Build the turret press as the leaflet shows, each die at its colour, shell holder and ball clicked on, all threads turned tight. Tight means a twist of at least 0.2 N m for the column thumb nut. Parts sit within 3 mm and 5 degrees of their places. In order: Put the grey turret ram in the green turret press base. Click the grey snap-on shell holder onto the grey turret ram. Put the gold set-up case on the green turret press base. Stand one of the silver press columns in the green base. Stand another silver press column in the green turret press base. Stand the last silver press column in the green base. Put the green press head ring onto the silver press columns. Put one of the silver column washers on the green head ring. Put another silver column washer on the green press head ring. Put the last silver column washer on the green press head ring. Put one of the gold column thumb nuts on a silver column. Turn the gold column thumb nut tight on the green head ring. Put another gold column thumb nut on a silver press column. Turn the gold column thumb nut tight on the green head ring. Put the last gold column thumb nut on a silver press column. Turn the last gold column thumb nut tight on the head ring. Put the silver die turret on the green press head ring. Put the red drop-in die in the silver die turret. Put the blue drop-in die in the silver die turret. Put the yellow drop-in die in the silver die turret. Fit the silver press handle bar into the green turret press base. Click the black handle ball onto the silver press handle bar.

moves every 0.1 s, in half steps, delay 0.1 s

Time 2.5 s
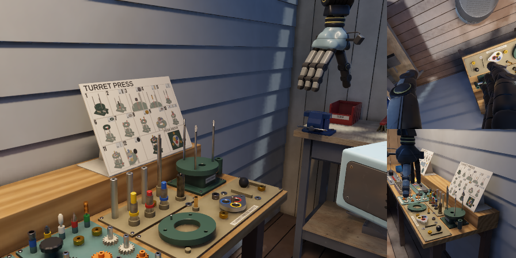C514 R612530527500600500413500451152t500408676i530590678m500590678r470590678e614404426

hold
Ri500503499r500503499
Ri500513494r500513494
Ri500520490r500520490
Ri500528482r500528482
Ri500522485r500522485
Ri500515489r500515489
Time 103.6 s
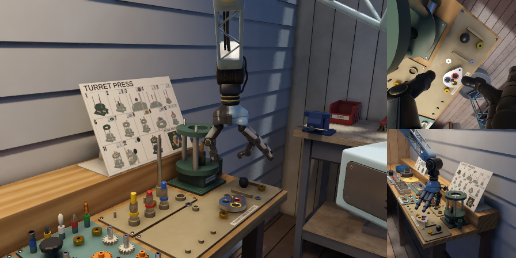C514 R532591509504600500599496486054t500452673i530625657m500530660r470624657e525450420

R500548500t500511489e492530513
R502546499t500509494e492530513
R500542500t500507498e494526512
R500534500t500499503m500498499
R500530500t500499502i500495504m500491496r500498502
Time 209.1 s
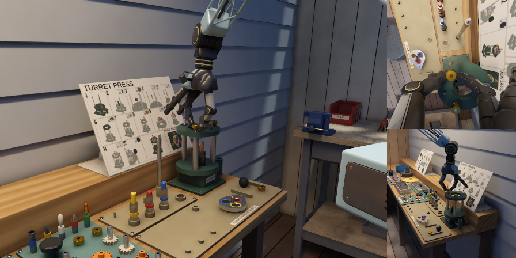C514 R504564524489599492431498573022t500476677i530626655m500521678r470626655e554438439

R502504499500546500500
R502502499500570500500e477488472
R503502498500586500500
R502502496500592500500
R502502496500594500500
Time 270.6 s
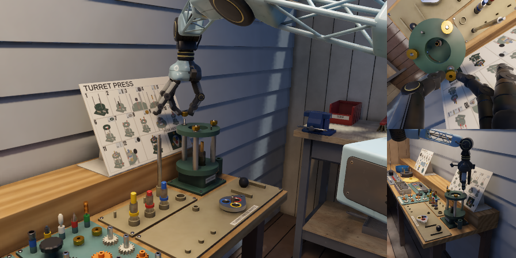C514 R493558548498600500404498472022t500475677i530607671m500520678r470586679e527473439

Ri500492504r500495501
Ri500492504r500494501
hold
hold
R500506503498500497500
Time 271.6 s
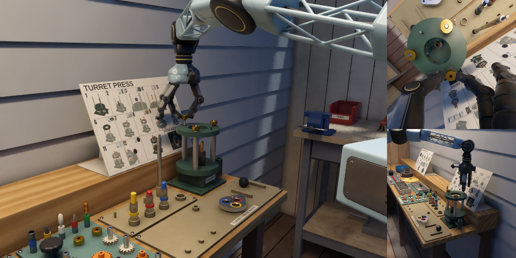C514 R493561549500600497404500472022t500475677i530599675m500520678r470578680e529477442

R500504500
hold
hold
hold
hold
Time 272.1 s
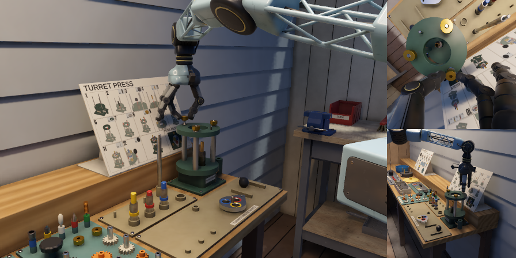C514 R493562549500600497404499472022t500475677i530599675m500520678r470578680e529478442

hold
R500504500
R500510500
R500512500
R502508499500504500500
R501504502500522500500
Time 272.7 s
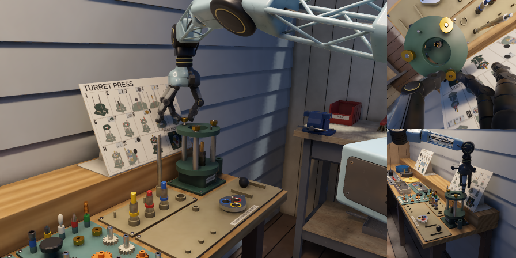C514 R493564549500600497404499472022t500474677i530599675m500520678r470578680e529479442

R501502502502544499500
R501502502500564500500e492512496
R500502500500578500500
R501502502499584498500
R501502502500584500500i500494503r500496500
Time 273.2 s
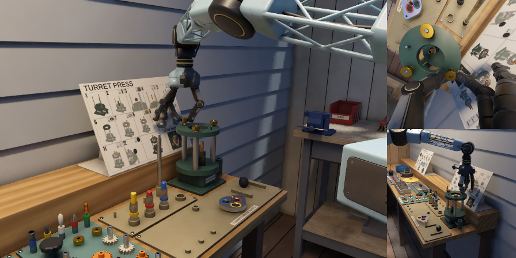C514 R493564549499600497401500517022t500475677i530598675m500520678r470577680e528480442

R501502502500584500500r500497500
R502500499500584500500i500494502e490506493
R503502500500584500500
R502502499500584497500i500500499
R503502500499586498500i500499500e494510495
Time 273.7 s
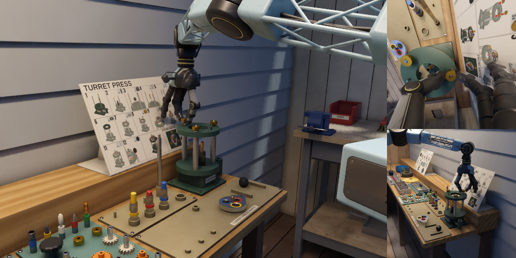C514 R493564549498600498443500582022t500475677i530590678m500520678r470574680e526481440

R503502500500586500500
R502502499500584500500e487512489
R502500499500584500500
R502502499500584500500e487514489
R502500499502584499500
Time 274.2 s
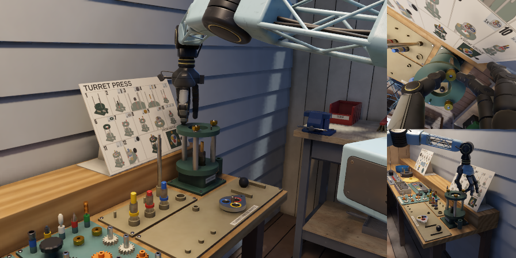C514 R494565549497600499518501598022t500475677i530589678m500520678r470574680e524484438

R500502497500584497500
R500502497499584498500
R500500497500582500500e491510494
R500500497500582500500
R500502497500582500500
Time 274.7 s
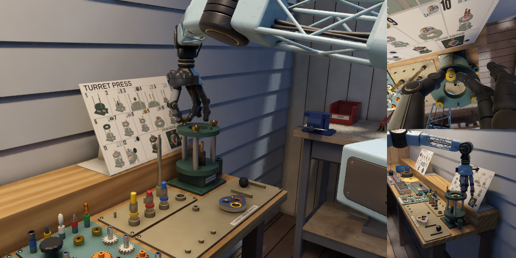C514 R494564549498600500578501563022t500475677i530589678m500520678r470574680e521486436

R502500499500580500500e495510496
R499500498500580500500
R499502498500580497500
R499500498499582498500e499514498
R499502498500582500500
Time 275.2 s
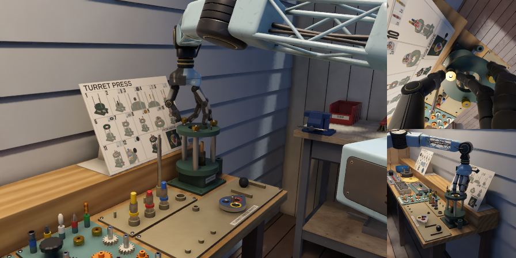C514 R494565549500600501599500484022t500475677i530589678m500520678r470574680e520488435

R499504491498584501500
R500500493500584500500t500503500i500514495m500492498
R499502498500584500500t500504499i500509497m500491497e498516501
R497502500500578500500
R496502498499568498500e502520506
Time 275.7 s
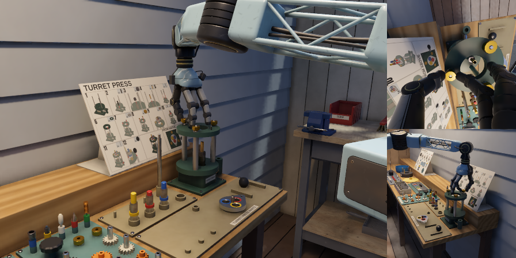C514 R494565548501600501561500421022t500474678i530589678m500520678r470574680e520491436

R499500498500546500500
hold
hold
R497502500
Rt500501499m500498499r500501498
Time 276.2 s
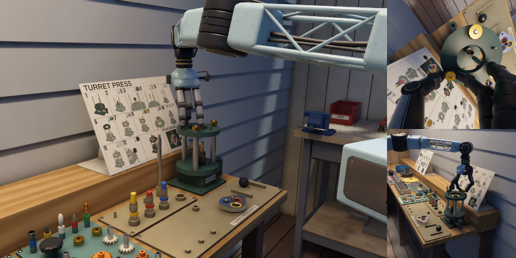C514 R494565548502600501530500405022t500474678i530589678m500519678r470574680e519493436

Rt500487499i500499499m500507499r500496500
Rt500489499i500496501m500506499r500495500
Rt500488499i500495501m500506499r500493500
Rt500493499i500494501m500508500
Rt500499500i500495501m500506501r500495499
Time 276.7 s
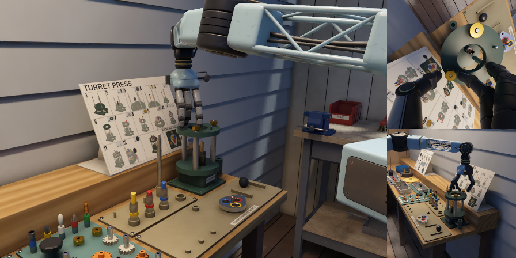C514 R493565548502600500531500405037t500464677i530586679m500525677r470569680e519493436

Rt500502500i500495501r500495499
Rt500504500i500495501r500495499
Rr500495499
Ri500496500
Ri500496500
Ri500496500r500499500
Ri500496500
Ri500496500
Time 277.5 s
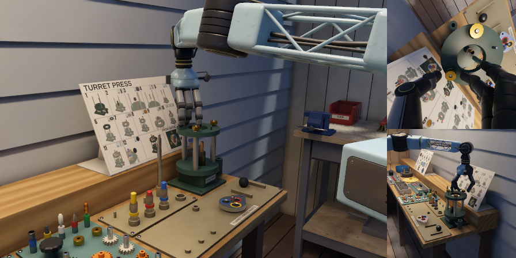C514 R493565548502600500531500405042t500465676i530574680m500530678r470559678e520493436

R501500502494488499500i500496500
R502500503488466501500i500496500
R505500506490442500500i500496499e532488534
R502498503496424501500i500496499e521470522
R498496497498416501500i500496499e515454507
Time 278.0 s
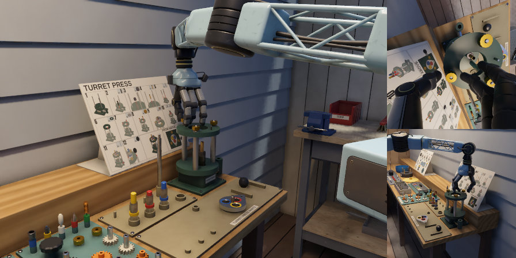C514 R494565549503600495559495419042t500465676i530568680m500530678r470559678e524492441

R502498499500412500500i500495499e515446504
R503500500500410500500i500495499e519442506
R500500500500410500500i500495499e525442507
R499498498500410500500i500496499e530444510
R500498500501410502500e533442511
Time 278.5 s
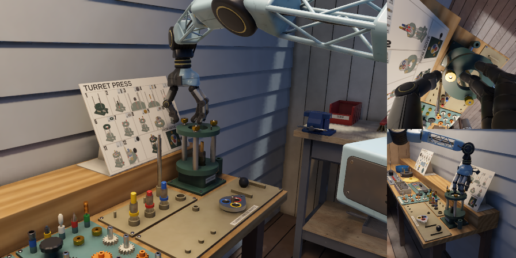C514 R494565549505600498599495489042t500465676i530560678m500530678r470559678e530478443

R501498502501414502500i500499500e532450514
R500498500500416500500
R500500497500418500500
R499500498498418501500
R503498500498416501500
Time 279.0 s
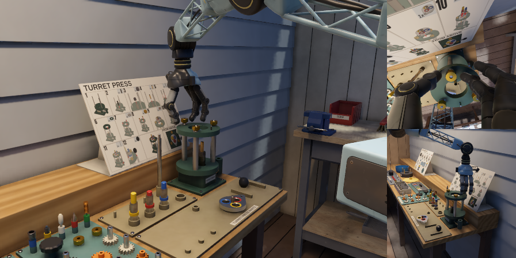C514 R493565549504600502577496564042t500465676i530559678m500530678r470559678e536467445

R504500502501416502500
R500498500501414502500
R500498497500414500500
R503500500500414500500
R501500502498414501500e519488506
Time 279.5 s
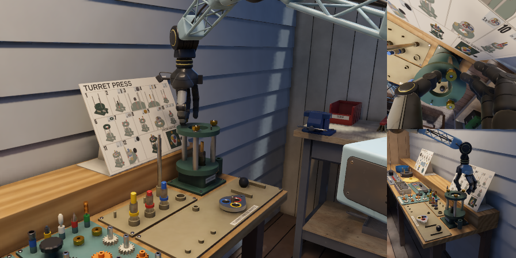C514 R493565549501600504507496600042t500465676i530559678m500530678r470559678e541462447

R500498500498414501500
R500500500500414500500
R500500500500414500500
R502500499498414501500
R500500500500412503500
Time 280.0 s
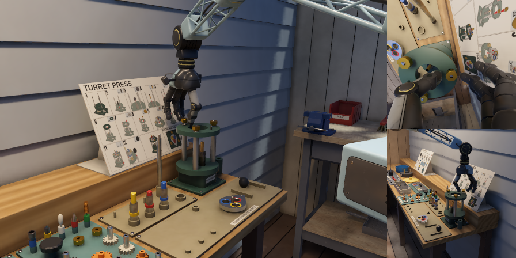C514 R493565549497600503433496574042t500465676i530559678m500530678r470559678e546459450

R501500502500412503500
R500498500500414500500
R502500499500414500500
R502500499498414501500
R503500500498416501500
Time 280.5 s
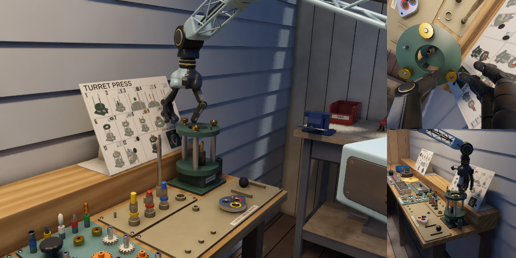C514 R493565549495600500400495501042t500465676i530559678m500530678r470559678e553459454

R501500502500426500500
R499502498500442500500
R499500498498468501500
hold
hold
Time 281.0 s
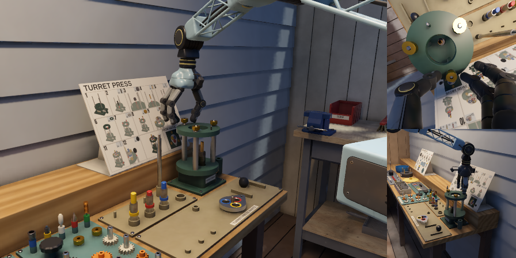C514 R493565549495600497412494452042t500465676i530559678m500530678r470559678e557462458

hold
hold
R500500500t500502499m500498500
Rt500512500m500491500
hold
R500500500t500510500m500491499
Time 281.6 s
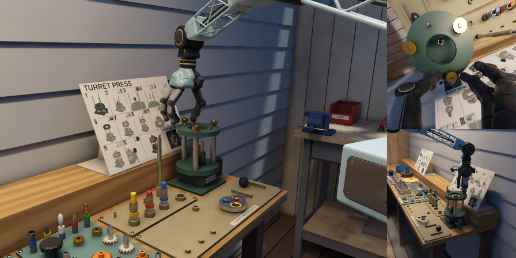C514 R493565549495600497412494452038t500467676i530559678m500528678r470559678e557463458

Rm500490498
Rm500490498
Rt500504499m500490497
Rt500506499
Rt500507498
Rt500509498
Rt500510497
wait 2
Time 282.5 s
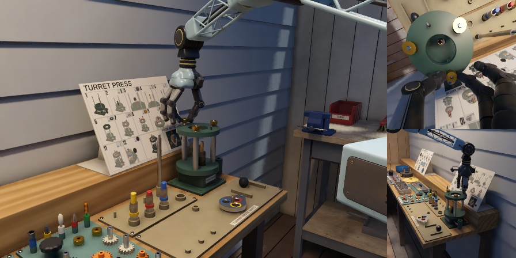C514 R493565549495600497412494452021t500477676i530559678m500522678r470559678e557463458

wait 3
R499500498
hold
hold
R499500498502522499500
R500500500502546499500
R499500498500566500500
R500500500500580500500e479488481
R500500500500586500500
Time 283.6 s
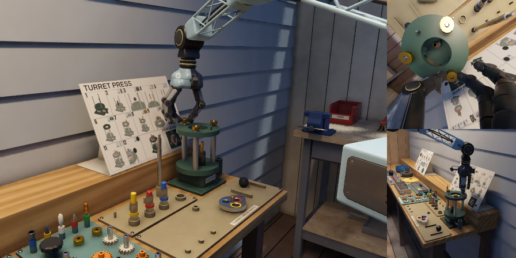C514 R493565549495600498402495480021t500477676i530559678m500522678r470559678e556461456

R498500501502586499500
R498500501502586499500
R498500501500588500500t500499500
R498500501500588500500t500499499
R501500502500586497500
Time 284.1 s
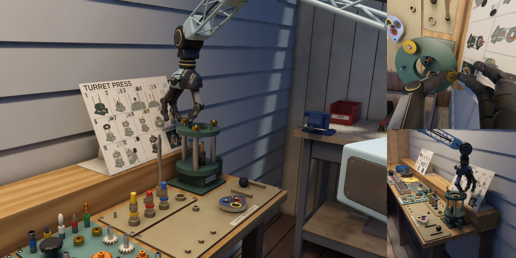C514 R493565548496600502418495558021t500477676i530559678m500522678r470559678e549459451

R500500500500586497500t500502498
R502500499500586500500t500505498
R502500499500586500500t500507498
R503500500499586498500
R502500499500586497500
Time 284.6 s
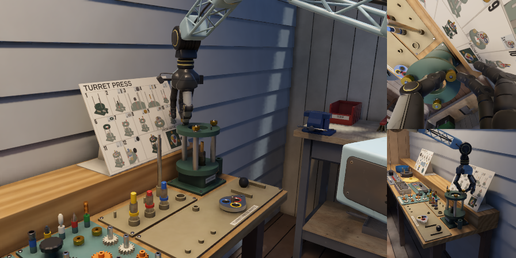C514 R493565549499600504485496599022t500475676i530559678m500520678r470559678e543460448

R502498499502586499500t500502500
R502498499502586499500t500504500
R502500499500586500500t500506500
R500500500500586500500t500508500
R500500500499588498500t500510499e484530495
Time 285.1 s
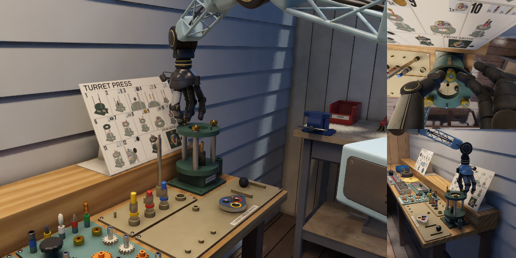C514 R493565549503600503561496579022t500475676i530559678m500520678r470559678e538465446

R500500500499588498500t500511498
R502502499499586498500
R503500500502586499500
R503502500502586499500
R502502499499586498500
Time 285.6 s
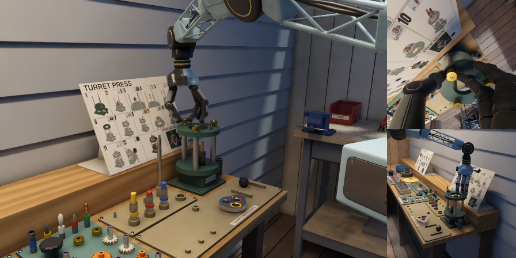C514 R493565549504600499599496509021t500477677i530559678m500522678r470559678e535471446

R503500500499586498500
R504502499500586500500
R503500498500586500500
R503500498499582498500t500500498
R502502499499562498500t500500496
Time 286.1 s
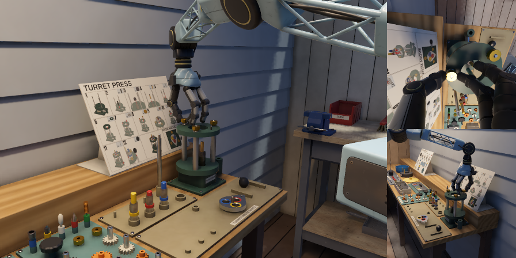C514 R493565549503600496575495435021t500477678i530559678m500522678r470559678e535475447

R500500497500542500500t500498496
R500500497500530500500t500501495e489508495
R500500500500526500500t500504496e481520491
R498500501500518500500t500508498
hold
